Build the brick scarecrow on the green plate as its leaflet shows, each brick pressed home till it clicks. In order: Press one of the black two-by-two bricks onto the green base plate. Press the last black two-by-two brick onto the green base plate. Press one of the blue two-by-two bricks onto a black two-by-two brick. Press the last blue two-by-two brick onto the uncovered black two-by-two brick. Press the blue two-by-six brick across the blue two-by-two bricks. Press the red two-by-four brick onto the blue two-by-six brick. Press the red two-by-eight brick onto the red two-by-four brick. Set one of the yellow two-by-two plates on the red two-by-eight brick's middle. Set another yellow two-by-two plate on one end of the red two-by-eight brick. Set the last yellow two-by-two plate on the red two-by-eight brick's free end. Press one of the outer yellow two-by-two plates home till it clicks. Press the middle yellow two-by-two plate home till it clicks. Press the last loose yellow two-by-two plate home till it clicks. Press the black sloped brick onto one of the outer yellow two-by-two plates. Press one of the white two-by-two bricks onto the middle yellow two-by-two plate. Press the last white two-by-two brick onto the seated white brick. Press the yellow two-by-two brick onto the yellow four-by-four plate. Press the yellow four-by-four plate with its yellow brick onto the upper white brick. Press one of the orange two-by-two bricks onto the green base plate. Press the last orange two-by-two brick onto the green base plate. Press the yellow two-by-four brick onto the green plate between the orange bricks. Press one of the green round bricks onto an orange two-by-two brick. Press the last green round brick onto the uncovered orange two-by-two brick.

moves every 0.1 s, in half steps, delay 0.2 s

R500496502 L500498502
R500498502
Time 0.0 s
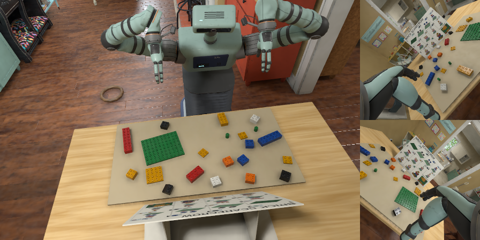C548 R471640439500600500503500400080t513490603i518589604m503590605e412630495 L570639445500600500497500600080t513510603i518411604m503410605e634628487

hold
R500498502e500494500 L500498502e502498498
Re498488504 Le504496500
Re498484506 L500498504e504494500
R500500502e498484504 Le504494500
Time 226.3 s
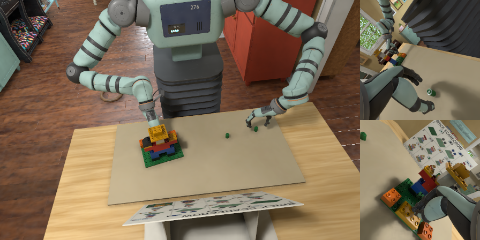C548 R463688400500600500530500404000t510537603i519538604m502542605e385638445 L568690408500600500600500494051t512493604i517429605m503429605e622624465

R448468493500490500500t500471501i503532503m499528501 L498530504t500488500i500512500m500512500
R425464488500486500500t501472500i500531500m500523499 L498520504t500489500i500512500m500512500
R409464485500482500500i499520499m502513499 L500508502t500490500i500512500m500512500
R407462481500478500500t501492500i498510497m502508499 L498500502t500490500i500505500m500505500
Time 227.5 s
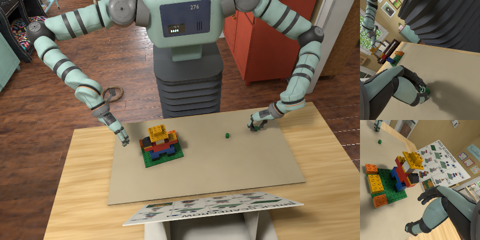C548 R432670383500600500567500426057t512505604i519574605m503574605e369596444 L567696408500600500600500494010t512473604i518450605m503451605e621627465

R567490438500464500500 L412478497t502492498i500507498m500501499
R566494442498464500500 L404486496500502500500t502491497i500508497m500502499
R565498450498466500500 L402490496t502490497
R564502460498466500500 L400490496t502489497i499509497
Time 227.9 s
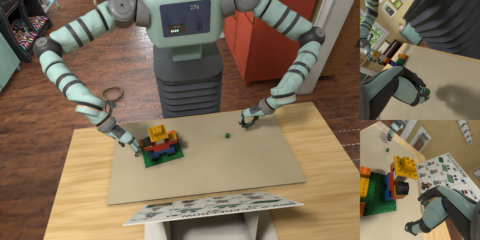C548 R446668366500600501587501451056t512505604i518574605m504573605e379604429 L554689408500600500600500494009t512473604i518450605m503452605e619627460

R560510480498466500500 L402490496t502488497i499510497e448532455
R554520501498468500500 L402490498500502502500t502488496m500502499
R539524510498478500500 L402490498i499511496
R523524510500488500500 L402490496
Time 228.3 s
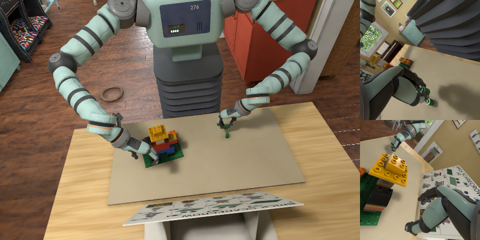C548 R460669357500600501597500476056t512505604i518574605m504573605e393611417 L532687406501600500600499493008t512472604i518450606m503453604e609633449

R511516507500494500500 L400488496
L400488496
L402490496
L404490496500502500500
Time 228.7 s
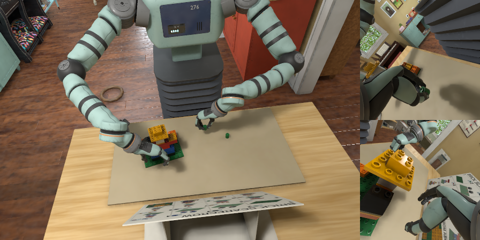C548 R466674359500600501599500488056t512505604i518574605m504573605e398616414 L513686405500600500600500492008t512472604i518450606m503453604e594638438

L408492497e418510472
L414496497
L442506500498500502500
L474520501
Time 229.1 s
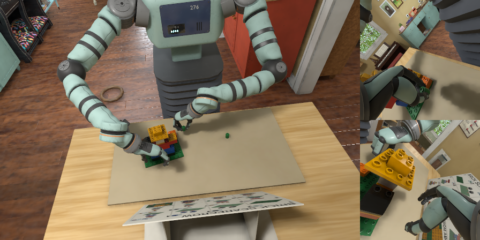C548 R466675359500600500599500488056t512505604i518574605m504573605e398616414 L488684404501600501600499491008t512472604i518450606m503453604e576639430

L496520502
hold
hold
hold
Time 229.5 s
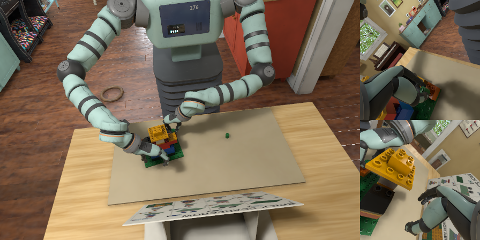C548 R466675359500600500599500488056t512505604i518574605m504573605e398616414 L479688403501600500600499491008t512472604i518450606m503453604e568641429

hold
hold
hold
R504496502 L504498502
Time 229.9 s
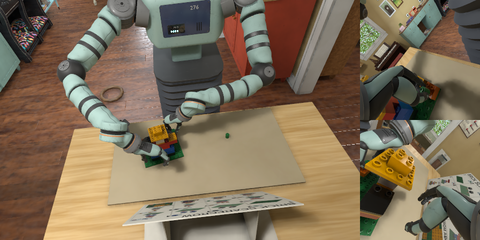C548 R466675359500600500599500488056t512505604i518574605m504573605e398616414 L480688403500600500600500491008t512472604i518450606m503453604e568642429

hold
L504496502
hold
hold
L502500500502500502500
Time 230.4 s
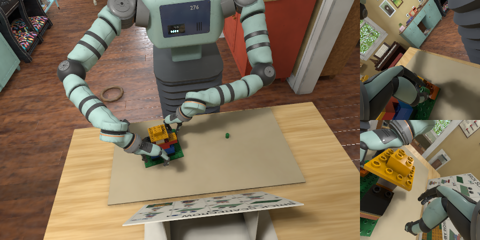C548 R466675359500600500599500488056t512505604i518574605m504573605e398616414 L480688403500600500600500491008t512472604i518450606m503453604e569642430

L504504500504500502500
L504504500
L502504500
hold
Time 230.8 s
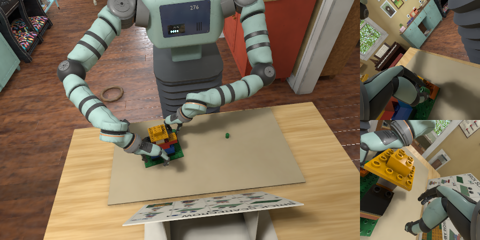C548 R466675359500600500599500488056t512505604i518574605m504573605e398616414 L480689403499600502600501491008t512472604i518450606m503453604e569642430

hold
L504500502
hold
L502500504
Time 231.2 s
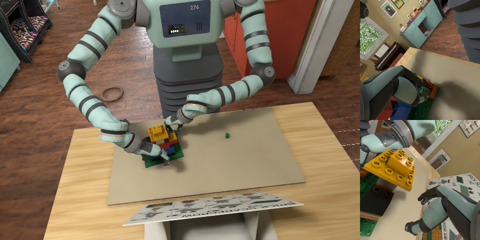C548 R466675359500600500599500488056t512505604i518574605m504573605e398616414 L480689403499600502600501491008t512473604i518451606m503453604e569642430

L499500506
L500500502
L500500500
L502500500t502490498
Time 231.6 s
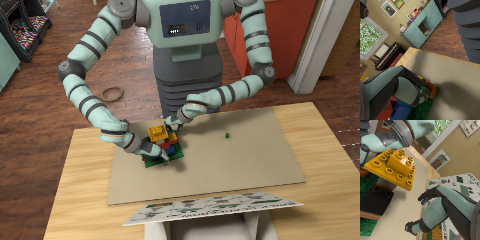C548 R466675359500600500599500488056t512505604i518574605m504573605e398616414 L480689403499600502600501491008t512473604i517451605m503453604e569642430

L504502502t502489497i500511496
R502496502 L504506502
L502508502i499511496
L502508502
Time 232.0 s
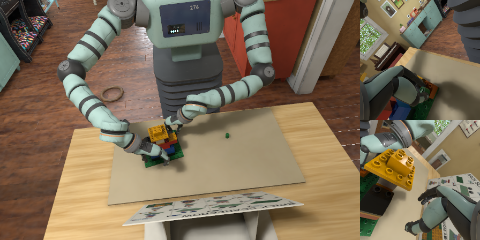C548 R466675359500600500599500488056t512505604i518574605m504573605e398616414 L480690403499600502600501491008t512473604i518451605m503453604e569642430

L502508502
L502508500
hold
hold
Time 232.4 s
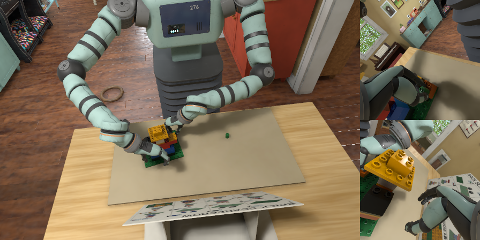C548 R466675359500600500599500488056t512505604i518574605m504573605e398616414 L480691403499600502600501491008t511473604i518451605m503453604e568643431

R502488500t500502500i500497500m500498500 L502502502t503491498i499508497
R502476502t500506500i500498500m500499500 L502498502t501497499i500503499m500501500
R502474502t500501500m500499500e496480496 L502496502t500501500i500499500m500499500
R502472502i500499500 L502490502t500501500i500499500
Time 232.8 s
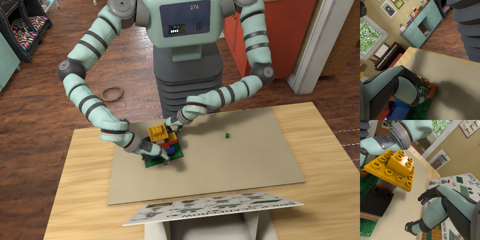C548 R467674359500600500599500488055t512506604i518573605m504573605e398615414 L480691403499600502600501491008t511473604i518451605m503453604e568643431

R504468504 L504472502t500502500i500498500m500498500
R509464507 L512454501500502500500t500502500i500498500m500497500
R511460507500498500500 L541452494500510500500t500505500i500493500m500493500
R513458507 L568456485500516500500t501510500i500489500m500487501
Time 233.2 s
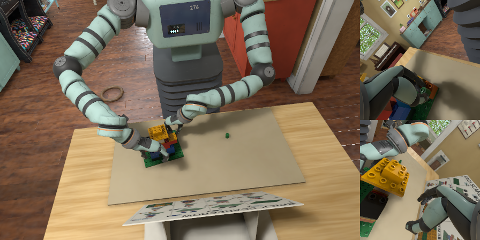C548 R467668359500600500599500488052t512507604i518572605m504572605e397611413 L480688403499600502600501491012t511475604i518448606m503452604e569642430

R519462510 L581470470500514500500t501515500i500485500m500486501
R525466513 L587482456500510500500t501516500i500484500m500484501
R529476515500498500500 L586488448500502500500t501511500m500487500
R536486520 L580492440500494500500
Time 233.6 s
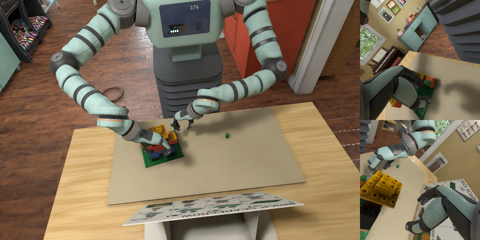C548 R470660360500600500599500489052t512507604i518571605m504572605e396607413 L493680399499600501598501482033t512484604i518437606m503440605e579635428

R538490520500498500500 L577492437498490498500
R542490522 L575490435498486498500
R561494536500498500500 L573486435498482498500
R581498552 L573482437498480500500
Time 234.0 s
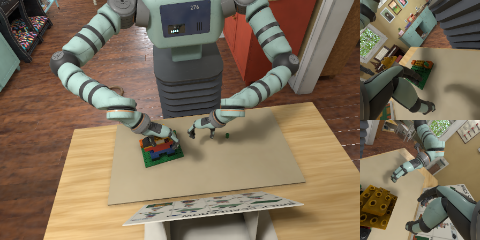C548 R477657364500600500600500490052t512507604i518571605m504572605e399605411 L511678386499600501599501485055t513495604i518427606m503427605e587631428

R586498561 L570480441498476500500
R586496565 L562480446500476498500
R584498567 L542490462500482498500
R582502567 L524502480498490500500
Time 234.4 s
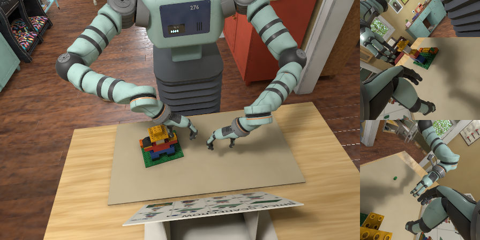C548 R493656374500600500600500491052t512507604i518571605m504572605e406605407 L527675371499600500600501500056t513495604i518426606m503427605e592627428

R580510562 L511504493498496500500
R579524558
R577540554500502500500
R572554545
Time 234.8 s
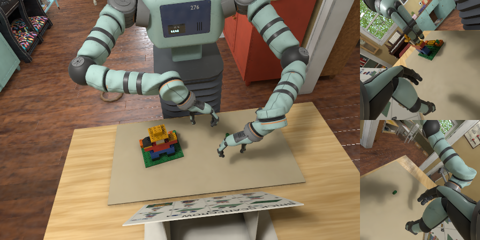C548 R510657386500600500600500491052t512507604i518571605m504572605e417607402 L534675365500600500600500509056t513495604i518426606m503427605e593625428

R565568537
R556578528498502498500
R546580521
R534578518
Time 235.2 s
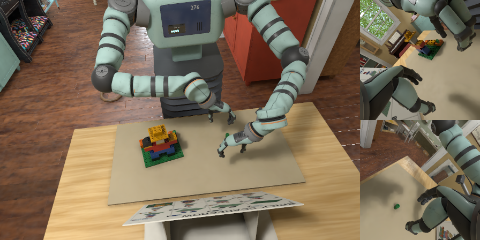C548 R528670398499600500600501490052t512507604i518571605m504572605e433616402 L534675365500600500600500509056t513495604i518426606m503427605e593625428

R519562512500502500500
R504544504
R498522502
hold
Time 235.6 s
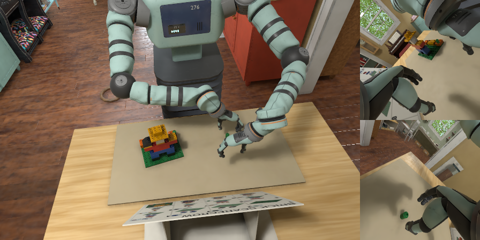C548 R537687401499600500599501489052t512507604i518571605m504572605e442627407 L534675365500600500600500509056t513495604i518426606m503427605e593625428

hold
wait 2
L498496502
R496498500 L494496501
R494498499
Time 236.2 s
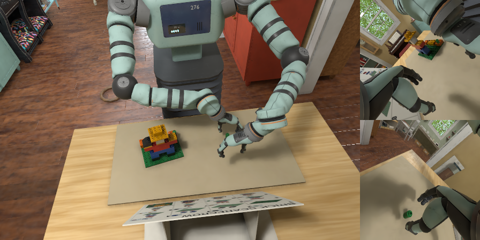C548 R537690401499600500599501489052t512507604i518571605m504572605e443629408 L534675365500600500600500509056t513495604i518426606m503427605e593626428

hold
hold
hold
Re499512508
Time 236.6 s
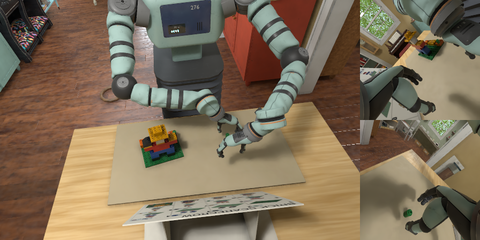C548 R536690401499600500599501489052t512507604i518571605m504572605e442629408 L533675365500600500600500509056t513495604i518426606m503427605e592625428

Re496538524
R500498504e496558538
Re501562546
R498496502e505556549
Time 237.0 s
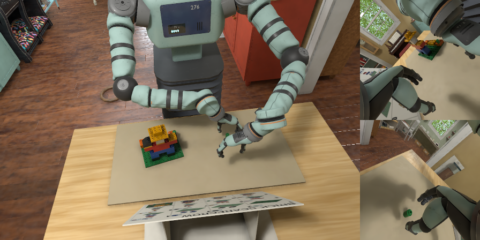C548 R536690401499600500599501489052t512507604i518571605m504572605e442633410 L533675365500600500600500509056t513495604i518426606m503427605e592625428

Re505536533
hold
hold
hold
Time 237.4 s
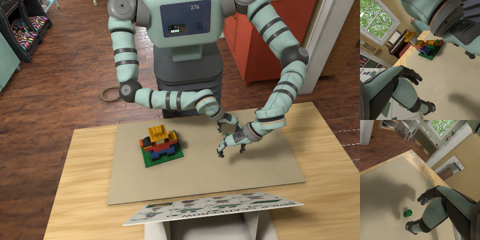C548 R536690401500600500599501489052t512507604i518571605m504572605e442644419 L533675365500600500600500509056t513495604i518426606m503427605e592625428

R498498502
R498502502t500505500i500497500m500497500
R498518502t500510500i500491500m500491500
R498530504t500513500i500488500m500488500
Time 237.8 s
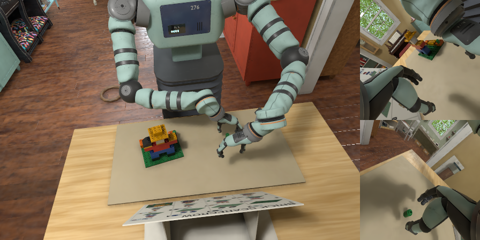C548 R536690401499600500599501489052t512507604i518571605m504572605e442645419 L533675365500600500600500509056t513495604i518426606m503427605e592626428

R498526502t500511500i500488500m500488500
R500514502t500510500i500487500m500488500
R500504502t500509500i500489500m500488500
Rt500509500i500494500m500495500
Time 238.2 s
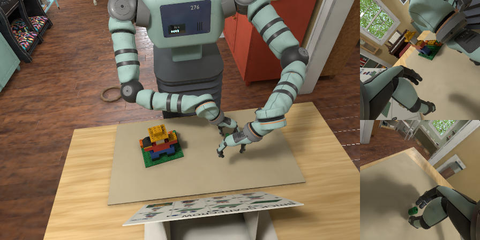C548 R536696401499600500599501489026t512520604i518558606m504559605e443646421 L533675365500600500600500509056t513495604i518426606m503427605e592626428

Rt500502501i500496500m500496500
R498498502t501500500i500496499m500499500
Rt501505498i500493498m500497499
R498492502t502511496i499491496m500497498
